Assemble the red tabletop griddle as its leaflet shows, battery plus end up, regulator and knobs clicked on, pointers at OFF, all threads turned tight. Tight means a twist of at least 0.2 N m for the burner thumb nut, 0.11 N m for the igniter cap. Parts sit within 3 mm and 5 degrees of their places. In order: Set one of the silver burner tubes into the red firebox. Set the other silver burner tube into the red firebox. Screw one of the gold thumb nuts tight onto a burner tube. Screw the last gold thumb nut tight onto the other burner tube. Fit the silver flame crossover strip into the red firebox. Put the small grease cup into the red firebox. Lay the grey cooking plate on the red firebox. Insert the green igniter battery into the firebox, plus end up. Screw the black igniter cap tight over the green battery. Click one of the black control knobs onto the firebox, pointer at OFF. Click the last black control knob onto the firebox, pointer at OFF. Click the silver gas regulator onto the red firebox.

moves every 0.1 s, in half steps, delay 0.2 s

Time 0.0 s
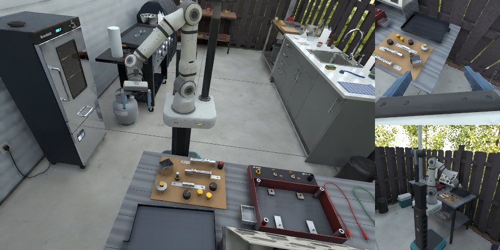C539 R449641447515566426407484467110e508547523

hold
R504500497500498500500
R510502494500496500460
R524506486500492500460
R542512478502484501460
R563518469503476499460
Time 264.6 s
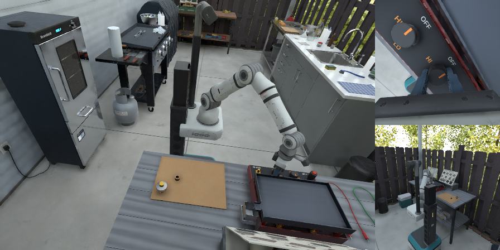C539 R629702404501600498439499421036e587601476

R501502503
hold
hold
R501500503
hold
R501498503
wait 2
R500500500
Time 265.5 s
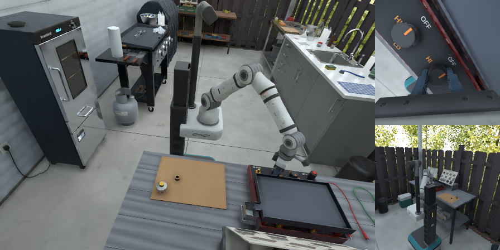C539 R629702404501600498439499421036e587601477

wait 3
R500500500500500500510
R500500500500500500509
hold
hold
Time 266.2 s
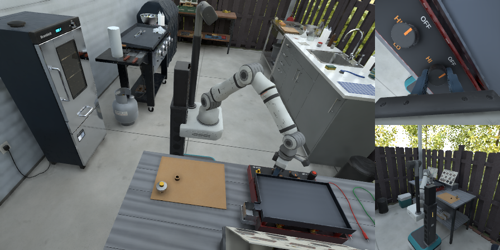C539 R629702404501600498439499421036e587601477

R500496500
R502488501
R502476501
R502460501
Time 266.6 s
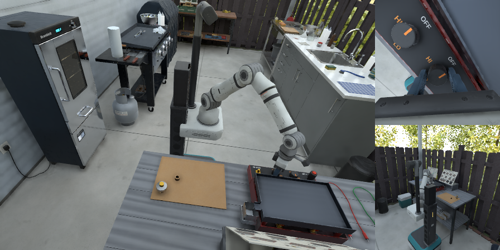C539 R629702404501600498439499421045e587601477

R500448500
R498438499
R489438499501500498521
R471444498501502494500
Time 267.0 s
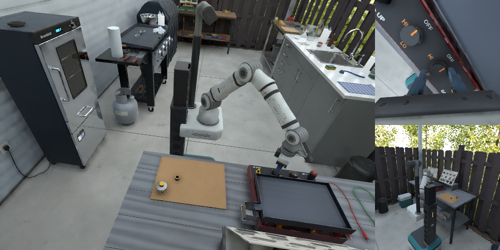C539 R630692404501600498439499421045e585598480

R452458496502504488500
R429470492504508481500
R414480491503510479500
R404488492499510477500
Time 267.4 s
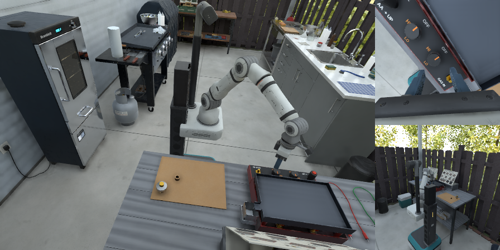C539 R622681404507600499438504422060e577593484

R401492493497512477500
R400496490494514478500
R401498488494516478500
R399498487491518479500
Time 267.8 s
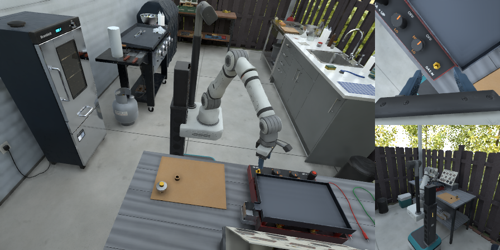C539 R604679402523597498433514427066e567589487

R398498486487518482500
R398498486485518485500
R399498485484520487500
R397498484482520488500
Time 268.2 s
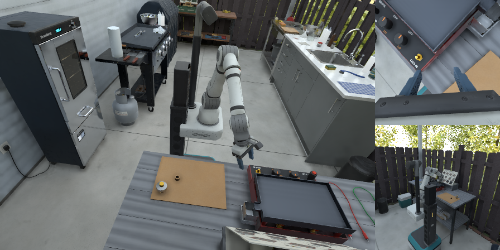C539 R579678399538591485426520435066e554585492

R396496485480522491500
R396496485481522494500
R394498484480522495500
R392500483480522498500
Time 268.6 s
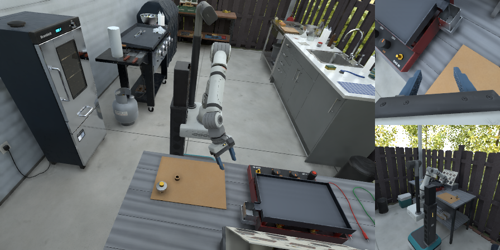C539 R556677395542584466419518445066e546584496

R391498485479522500500
R392496483480522503500
R392498483481522505500
R391502485481522505500
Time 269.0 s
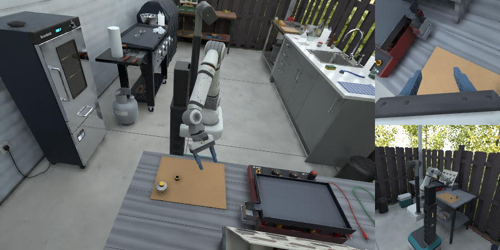C539 R535677392537578450412513455066e541584497

R393508486483522506500
R397520488489520508500
R406538488493518508500
R414556491497516505500
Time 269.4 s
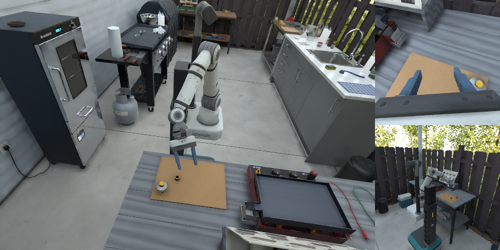C539 R511677389525571434405505469066e534586496

R426568493498514503500
R438568495501512503500
R451556498503510502500
R469538499502506501500
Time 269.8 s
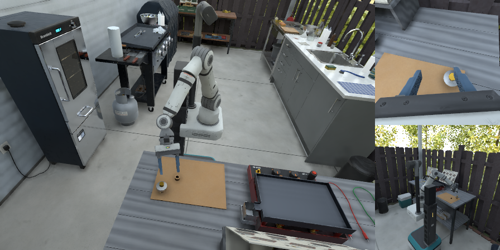C539 R490691387514570430402500481066e522593488

R481524501500504500500
hold
hold
hold
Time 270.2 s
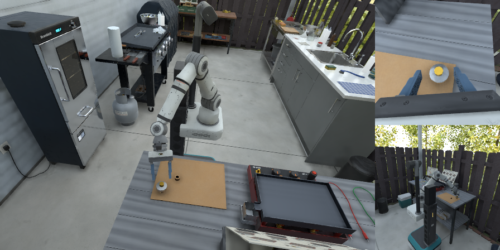C539 R484698387511571430401500485066e519596485

hold
hold
R501506498
R501512494
R500522491
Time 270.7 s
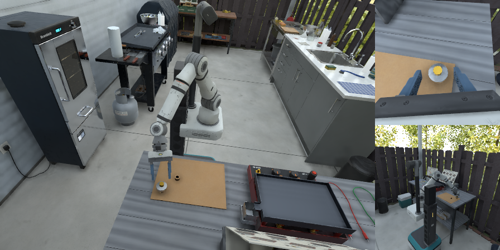C539 R484698387510571430401500485066e519596485

R501528489
R502532488
R502532488
R501530489
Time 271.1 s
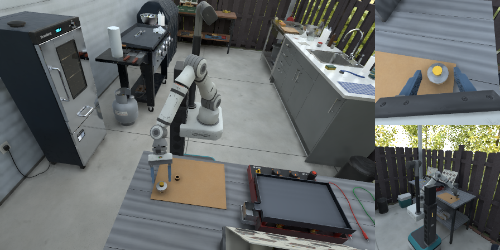C539 R484703385511571430401500485066e518598482

R500526491
R501518494
R502512497
R501506498
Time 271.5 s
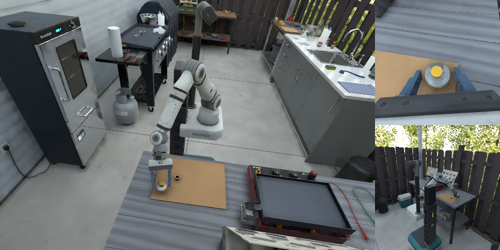C539 R484709383510571430401500485066e516602478

hold
hold
hold
R500498500500500500460
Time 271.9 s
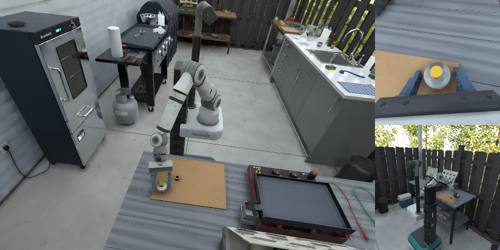C539 R484711382510571430401500485066e515603477

R500500500500500500460
R500500500500500500460
R500500500500500500460
R500498500500500500460
R500498500500500500490
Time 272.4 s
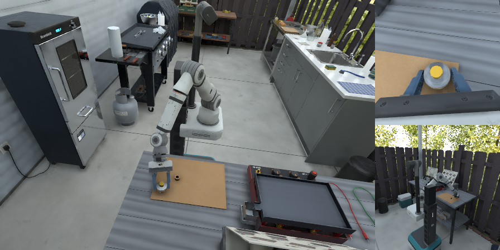C539 R484711382511571430401500485051e515603477

R500494500500500500490
R500488500500500500490
R503476499
R503462499
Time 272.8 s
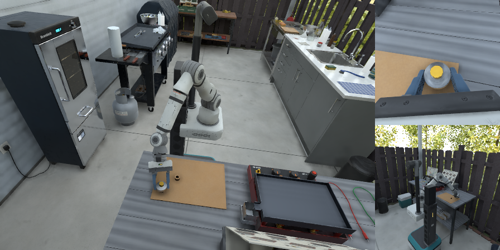C539 R484710382511571430401500485051e515603477

R512450502500498500500
R528444504500496500500
R551446508500492500500
R573452513500486500500
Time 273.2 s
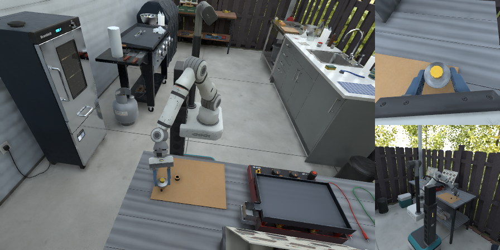C539 R487700382511571430401500484051e520598482

R590460516500484500500
R599468519500482500500
R604476519500482500500
R604482519500482500500
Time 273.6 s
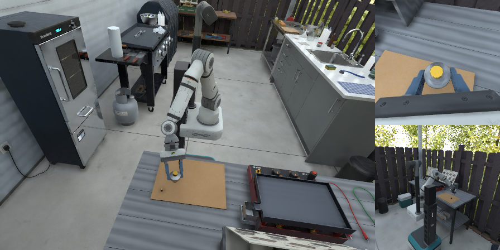C539 R506691385519571432404500473051e529590488

R604486519501480498500
R603486521499480497500
R603486521498480499500
R603486521500482500500
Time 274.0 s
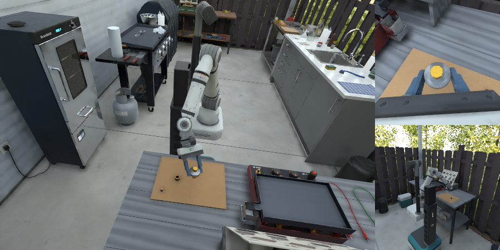C539 R528688390528571435408500460051e538586493

R602486518501482498500
R601486520501480498500
R601486520500480500500
R603486521498482499500
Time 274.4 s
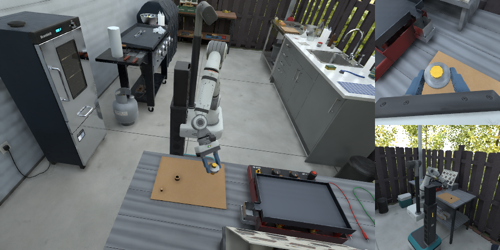C539 R551685394537571440415500447051e546583498

R603486521498482499500
R601486520501480498500
R601488520501480498500
R601490520500482500500
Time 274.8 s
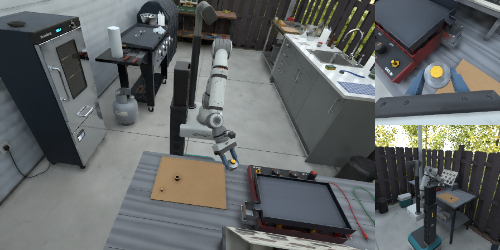C539 R574682399545571446423500436051e552582502

R601494520500482500500
R601500520498480499500
R590510519499482497500
R574520516501486498500
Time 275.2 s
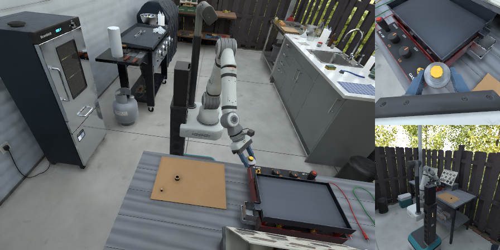C539 R596681403552570452433500426051e557581503

R553528511500490500500
R530532508
R513528505
R503520502
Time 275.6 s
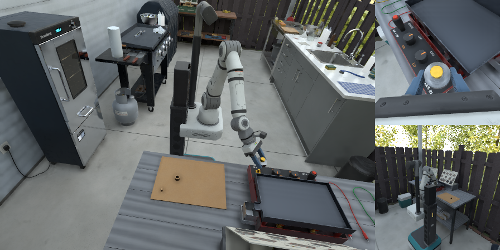C539 R609687406556570456439500421051e561583498

R500512500500498500500
hold
hold
hold
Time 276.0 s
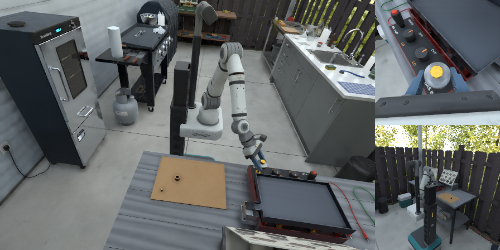C539 R609690406556570457439500421051e562584496

R498500499
R497502498501500498500
R497502498
R498504499
R500506500
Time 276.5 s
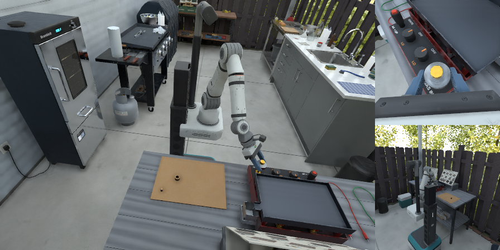C539 R609691405557570457439501421051e562584496

R500506500
R500506500
R500508500
R500508500
